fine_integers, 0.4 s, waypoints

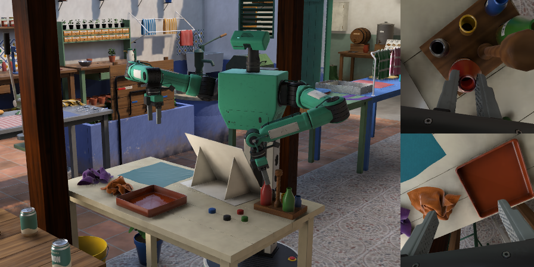R 545 -315 377, -1 0 -100, 56 83 0, 79. L 500 227 135, -15 27 -95, 88 47 0, 21. Base. Camera 2605 886 887, -88 -41 -24, -42 91 -1
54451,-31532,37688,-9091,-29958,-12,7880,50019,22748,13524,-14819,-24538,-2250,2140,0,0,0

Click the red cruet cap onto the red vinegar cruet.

54439,-31515,37694,-9089,-29962,0,7880,49984,22765,12510,-14793,-24547,-2255,1,0,4,-1
